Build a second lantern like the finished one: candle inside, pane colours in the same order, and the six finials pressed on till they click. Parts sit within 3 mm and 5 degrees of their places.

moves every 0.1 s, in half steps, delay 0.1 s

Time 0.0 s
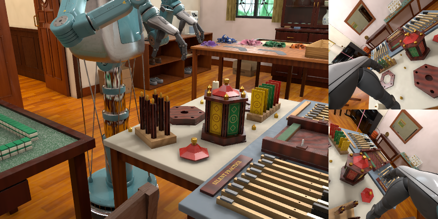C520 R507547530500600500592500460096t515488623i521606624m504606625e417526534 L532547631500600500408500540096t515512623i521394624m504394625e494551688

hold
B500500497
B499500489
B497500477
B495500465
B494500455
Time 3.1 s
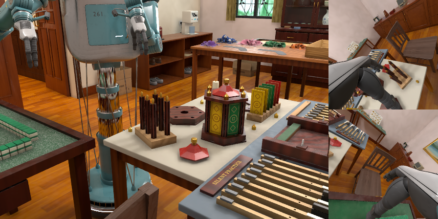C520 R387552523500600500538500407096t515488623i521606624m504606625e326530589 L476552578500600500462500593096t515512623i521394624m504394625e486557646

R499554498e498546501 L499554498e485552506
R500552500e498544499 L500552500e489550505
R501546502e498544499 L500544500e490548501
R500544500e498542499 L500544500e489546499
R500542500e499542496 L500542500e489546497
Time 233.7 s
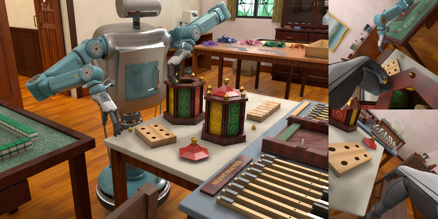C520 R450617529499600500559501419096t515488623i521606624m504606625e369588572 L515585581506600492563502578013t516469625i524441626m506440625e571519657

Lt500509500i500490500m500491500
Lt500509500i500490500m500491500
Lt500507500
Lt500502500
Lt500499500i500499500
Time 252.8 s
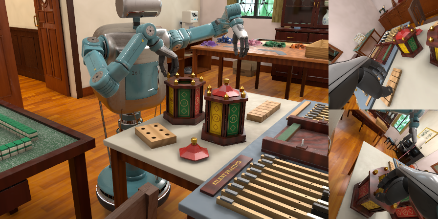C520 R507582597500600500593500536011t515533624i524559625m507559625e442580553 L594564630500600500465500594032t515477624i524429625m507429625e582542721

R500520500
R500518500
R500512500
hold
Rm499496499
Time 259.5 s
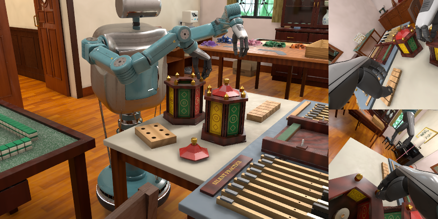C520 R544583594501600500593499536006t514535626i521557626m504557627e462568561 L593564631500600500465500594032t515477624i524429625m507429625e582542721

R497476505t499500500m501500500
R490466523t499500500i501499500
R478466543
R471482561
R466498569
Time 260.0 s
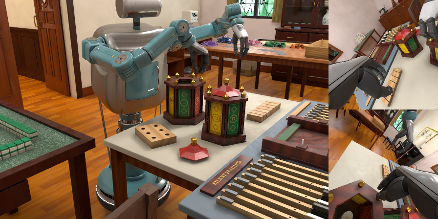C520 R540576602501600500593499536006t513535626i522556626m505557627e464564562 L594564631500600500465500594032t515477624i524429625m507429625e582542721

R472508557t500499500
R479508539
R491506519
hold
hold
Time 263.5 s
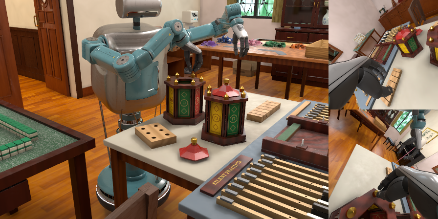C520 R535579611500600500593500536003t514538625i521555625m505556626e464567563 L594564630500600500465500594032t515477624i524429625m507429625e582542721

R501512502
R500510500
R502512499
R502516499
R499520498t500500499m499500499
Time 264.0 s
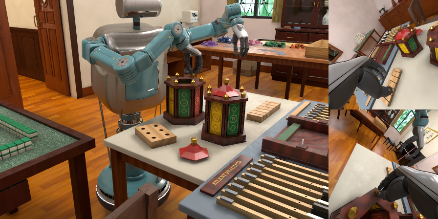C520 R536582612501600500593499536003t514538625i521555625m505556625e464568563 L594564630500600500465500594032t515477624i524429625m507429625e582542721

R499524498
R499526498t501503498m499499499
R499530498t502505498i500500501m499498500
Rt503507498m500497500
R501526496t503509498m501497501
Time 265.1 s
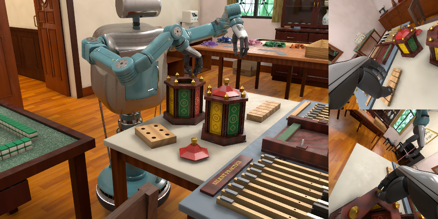C520 R536583611501600500593499536007t514535624i522557626m504557625e463570562 L593564631500600500465500594032t515477624i524429625m507429625e582542721

R497482497
R484468500t500501500i500499500m500499500
R464462503t500501500i500499500e486476487
R441474505e474486478
R427492505
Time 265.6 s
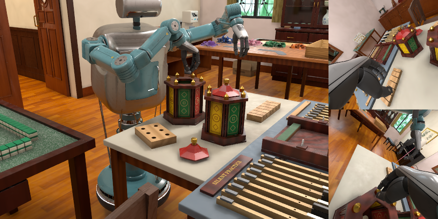C520 R529577612501600500593499536005t515536624i522557626m504556626e461566560 L594564631500600500465500594032t515477624i524429625m507429625e582542721

R429504506e462504475
R445508504e463492477
R468508504e473486482
R486506502e487490491
hold
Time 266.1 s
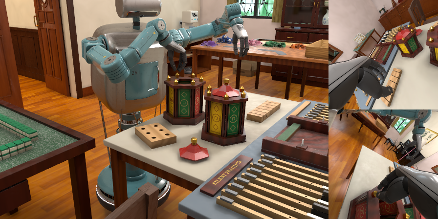C520 R517578613501600500593499536005t515536624i522557626m504556626e453565555 L594564631500600500465500594032t515477624i524429625m507429625e582542721

hold
hold
Ri500501500
hold
Ri499500500
Ri500499500
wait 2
Ri500501500
Ri500501500
hold
Ri500499500
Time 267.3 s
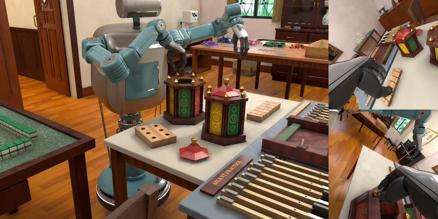C520 R517578613500600500593500536005t515536624i522557626m504556626e453565555 L594564630500600500465500594032t515477624i524429625m507429625e582542721

hold
Ri500499500
Ri500501500
Rt500502500i500499499m500499499
R500504500
R500508500
R500512500
R502512499
R502510501
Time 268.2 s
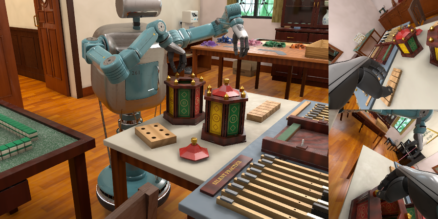C520 R517580613500600500593500536002t515538624i521555625m504555625e453566555 L594564630500600500465500594032t515477624i524429625m507429625e582542721

R502510499
R500514500
R499518498
R499520498
R499526498i499501500m501501501
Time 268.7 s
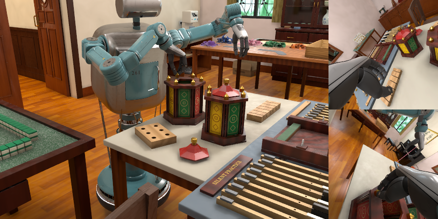C520 R517582613501600500593499536003t515538624i522555625m504555625e452568555 L594564631500600500465500594032t515477624i524429625m507429625e582542721

R499528498i499501501m501501502
R499528498i498500501m502501501
Rt501504500m501500501
Rt502506499i499497500m501499500
hold
hold
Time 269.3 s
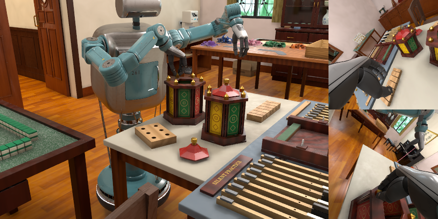C520 R517583613502600500593498536006t514536625i520557627m505557626e452568554 L593564631500600500465500594032t515477624i524429625m507429625e582542721

R499518498t501501500i500501500m500499500
R499508496
R497492497
R494476491
R486466479i500498500
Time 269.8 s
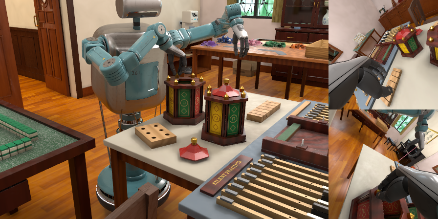C520 R517581612500600500593500536006t515536625i520558627m505557627e452567554 L594564630500600500465500594032t515477624i524429625m507429625e582542721

R473468461i500499500
R461482446
R457498439
R464508449
R476508465
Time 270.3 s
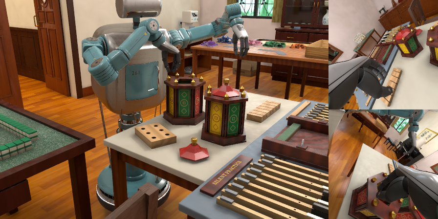C520 R508577599501600500593499536005t515537625i520557627m505556626e440567549 L594564630500600500465500594032t515477624i524429625m507429625e582542721

R487506483
hold
hold
hold
Ri500501500m500501500
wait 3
Rm500499500
Ri500501500
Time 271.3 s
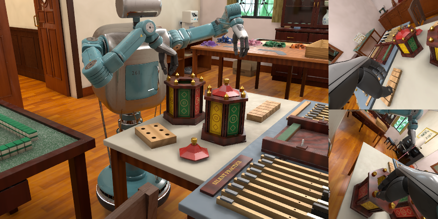C520 R506578597500600500593500536006t515537625i520558627m505557626e437568548 L594564630500600500465500594032t515477624i524429625m507429625e582542721

hold
hold
Ri500499500m500501500
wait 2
R500502500t500501499i501498499m499499499
R502506499i501498499
R502512499
R500514500
R500512500
R500510500
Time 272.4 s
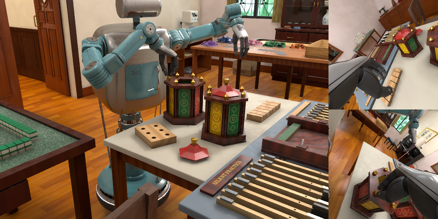C520 R506580597500600500593500536003t515538624i521556626m504556626e436569548 L594564630500600500465500594032t515477624i524429625m507429625e582542721

R500512500
R499514498
R499518498
R500522500t500501501
R499526498t500503500i499499499m500498499
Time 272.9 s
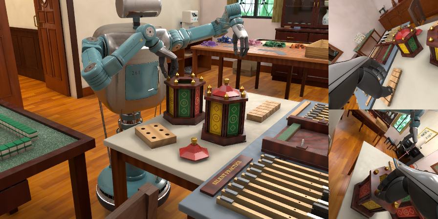C520 R506582597501600500593499536005t515537624i521556626m504556626e435571549 L594564631500600500465500594032t515477624i524429625m507429625e582542721

R499528498t501505500
R499528496t501508499m501498499
Rt502510498i499498499m501497499
Rt502512497i500497500
hold
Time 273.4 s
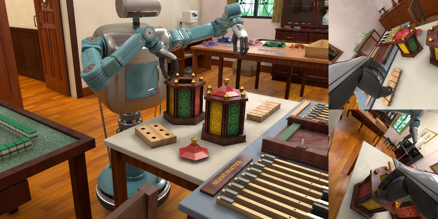C520 R507583597502600500593498536006t515536625i521557625m504557625e435572549 L593564631500600500465500594032t515477624i524429625m507429625e582542721

hold
R499518498t499500500i500499500m500499500
R499508498
R501492498
R502476493t499500500
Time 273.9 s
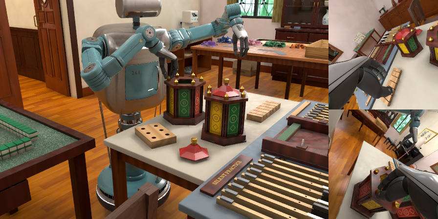C520 R506583597501600500593499536007t514536626i521557626m504557626e436571548 L594564631500600500465500594032t515477624i524429625m507429625e582542721

R510466477
R518468460
R528482441
R532496434t500499500
R528506443
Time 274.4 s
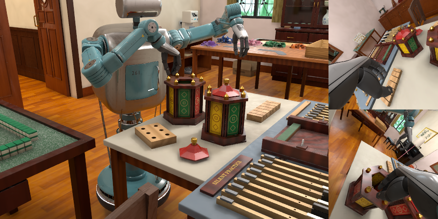C520 R511577587500600500593500536006t514536626i521557626m504556626e436567548 L594564630500600500465500594032t515477624i524429625m507429625e582542721

R519510462
R509508481
hold
hold
hold
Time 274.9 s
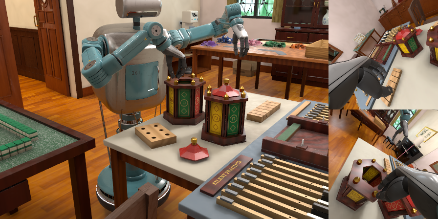C520 R514578580500600500593500536007t514535626i521557626m504556626e436568548 L594564630500600500465500594032t515477624i524429625m507429625e582542721

Ri500499500
hold
hold
Ri500501500
Ri500501500
hold
Ri500499500
hold
Ri500499500
Ri500501500
Ri500501500
hold
hold
Rt501503499i500499500
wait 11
R500502500
R500506500
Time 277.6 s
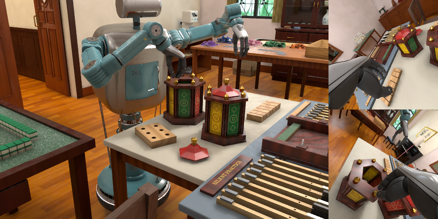C520 R514578580500600500593500536003t514538625i521556626m504556626e436568548 L594564630500600500465500594032t515477624i524429625m507429625e582542721

R500510500
R500514500
R502512499
R502510499
R500512500
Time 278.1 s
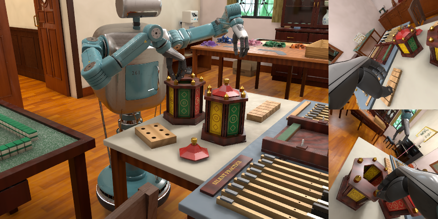C520 R515581580500600500593500536003t514538625i521556626m504556626e436570548 L594564630500600500465500594032t515477624i524429625m507429625e582542721

R500516500
R500518500
R499524498i500500499m500499500
R499526498t501502499i500499498m500497499
R499528498t501503499m500496498
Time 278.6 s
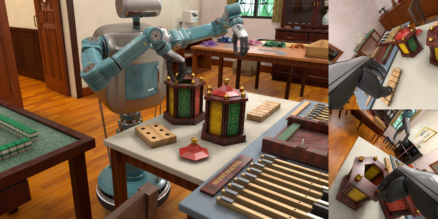C520 R515583580501600500593499536005t514536625i521556625m504557626e435572549 L593564631500600500465500594032t515477624i524429625m507429625e582542721

R499528498t501506498m500495498
Rt502508498i499498500m500495498
Rt502510498i499498501m500495498
hold
Rt501503500i500499501m501499500
R499522496t501500500i500499500m500499500
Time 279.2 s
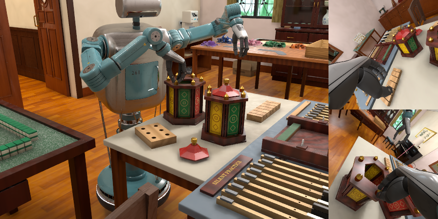C520 R515583581502600500593498536005t514536625i521556626m503556626e435572549 L593564631500600500465500594032t515477624i524429625m507429625e582542721

R499514496
R501500498t500501500
R503482497
R516470498
R535464499
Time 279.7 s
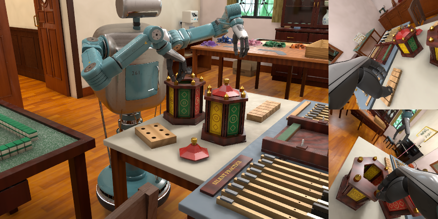C520 R516580580500600500593500536004t514536625i521556626m503556626e437569549 L594564630500600500465500594032t515477624i524429625m507429625e582542720

R555474498
R573490495
R571504496
R553510497
R531508498
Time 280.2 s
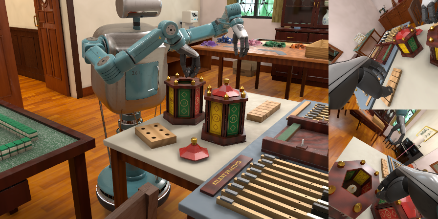C520 R532578579500600500593500536004t514537625i521556626m503556626e450565553 L594564630500600500465500594032t515477624i524429625m507429625e582542721

R514504498
hold
R500500500
hold
Rt501501500
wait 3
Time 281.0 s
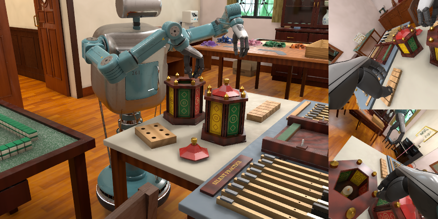C520 R533578579500600500593500536003t515538625i521556626m503555626e451565553 L594564630500600500465500594032t515477624i524429625m507429625e582542721

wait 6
R500502500m501500500
R500506500
R500512500
R500514500
R500512500
R500510500
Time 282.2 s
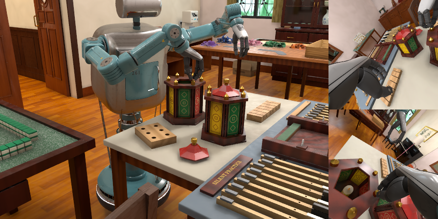C520 R533580579500600500593500536003t515538625i521556626m504556626e451566553 L594564630500600500465500594032t515477624i524429625m507429625e582542721

R500512500
R500516500
R500518500
R499524498t500501499m499500500
R499528498i501500500m499499499
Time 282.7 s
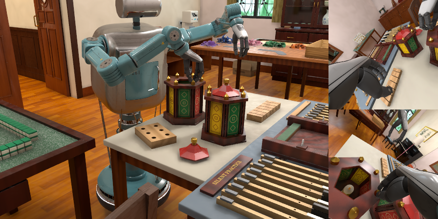C520 R533582579501600500593499536005t515536625i521556626m504557626e450568553 L593564631500600500465500594032t515477624i524429625m507429625e582542721

R499530498t500504498i501500499m499498498
Rt501506498i501499499m500498498
R501526496t501508498i500498499m501497499
Rt502509499i499496499m502497500
R499524498
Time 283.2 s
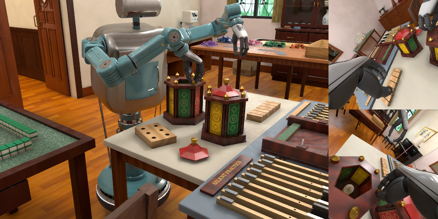C520 R533583579502600500593498536005t515537624i522557625m504557625e450569553 L593564631500600500465500594032t515477624i524429625m507429625e582542721

hold
R499522498t499500500i500499500m500499500
R499512498
R500498500
R500478500t500501500
R500464500
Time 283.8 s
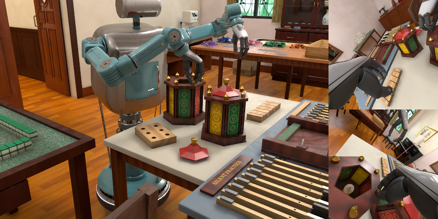C520 R533582579500600500593500536007t515536625i522558626m504558626e450567553 L594564630500600500465500594032t515477624i524429625m507429625e582542721

R500460500
R500474500
hold
R500498500
hold
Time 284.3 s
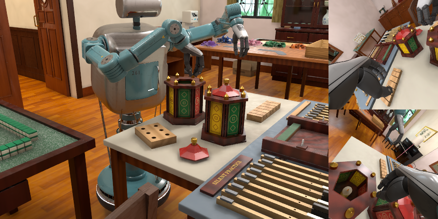C520 R533576579500600500593500536004t515538625i522557626m504556626e452564554 L594564630500600500465500594032t515477624i524429625m507429625e582542721

hold
R500500492500502500500t500495500i502504500m502505500
R500500477500508500500t500489500i502510500m502511500
R499500457500516500500t500484500i501515500m502516500
R496502439500524500500t500484500i500516500m501516500e476492488
R494502423500532500500
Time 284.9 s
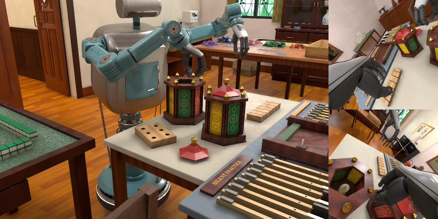C520 R533576571500600500597500526032t515524625i524571626m506571626e449563552 L594564631500600500465500594032t515477624i524429625m507429625e582542721

R496504412500536500500
R494506406500536500500
R494510405500538500500
R494514405500538500500
R496520406498538501500
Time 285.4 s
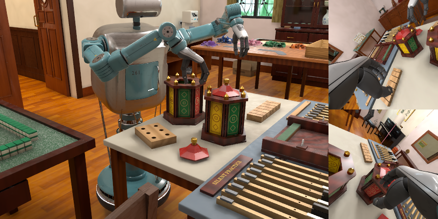C520 R531578547500600501600500493043t515518625i523576626m507577626e443562550 L594564630500600500465500594032t515477624i524429625m507429625e582542721

R496526406498538501500
R496532406498538501500
R494540406499536498500
R495548408499536498500
R496556412498536501500
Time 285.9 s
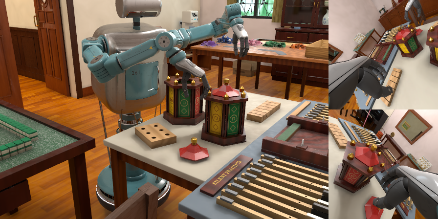C520 R530587522501600501592500460043t515518625i523576626m507577626e442564550 L594564630500600500465500594032t515477624i524429625m507429625e582542721

R497564418498534501500
R498574430498528501500
R497578441498524501500
R498574459500516500500
R499562473499510498500e503518505
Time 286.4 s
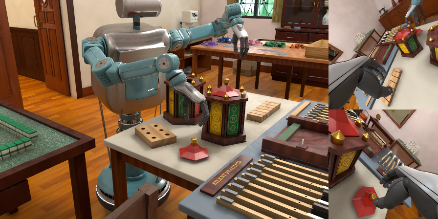C520 R529605505500600501580501440044t515518625i523576626m507577626e446569552 L594564630500600500465500594032t515477624i524429625m507429625e582542721

R500546485498506499500
R500526494
R500512500
R500504500500500500500
hold
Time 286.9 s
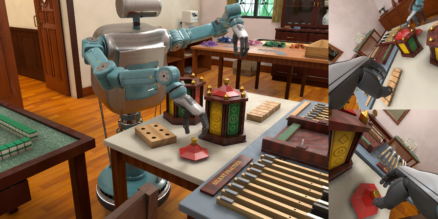C520 R529612503500600500578500437044t515518625i523576626m507577626e446571552 L594564630500600500465500594032t515477624i524429625m507429625e582542721

hold
hold
R501510502t501508500i500495500m500494500
R501520502
R500526500i500495500
R500526500t500506500i500494500m500494500
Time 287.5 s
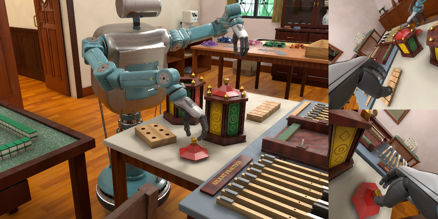C520 R529615503500600500578500437032t516525625i523572626m507571626e446573553 L594564630500600500465500594032t515477624i524429625m507429625e582542721

R500520500t500505500i500494500m500494500
R500514500t499505500i500494500m500494500
Rt500505500i500494500m500494500
Rt500505500i500494500m500494500
Rt500506500i500494500m500494500
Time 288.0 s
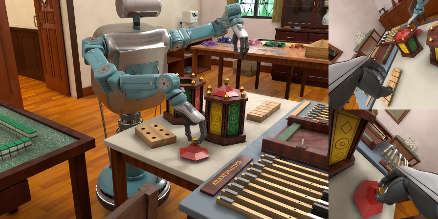C520 R529618503500600500578500437017t515531625i524563626m507563626e446574553 L594564630500600500465500594032t515477624i524429625m507429625e582542721

Rt500502499i500498499m500498499
Rt500507498i500497499m500497498
Rt501512496i499496498m499495497
Rt501516495i499494498m499493497
R500494500t501515495
R500484500i499493498
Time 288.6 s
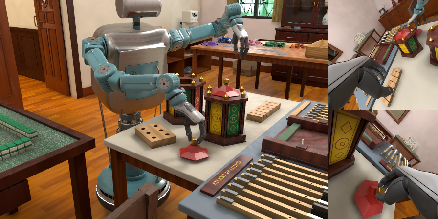C520 R529618503500600500578500437014t515533625i524562625m506562625e446574553 L594564630500600500465500594032t515477624i524429625m507429625e582542721

R500464500m500493497
R501442502t501513496
R501418504
R500400506
R500394515500498500500
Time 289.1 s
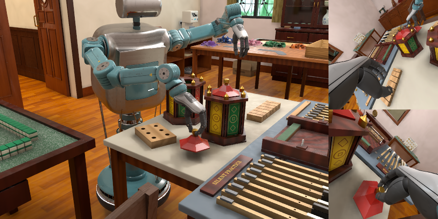C520 R529604504500600500578499437014t515533624i524562625m506562625e446567552 L594564630500600500465500594032t515477624i524429625m507429625e582542721

R498394525500496500500
R498398538500494500500e494450493
R497404552500492500500
R496414565501492502500
R497424577502490501500
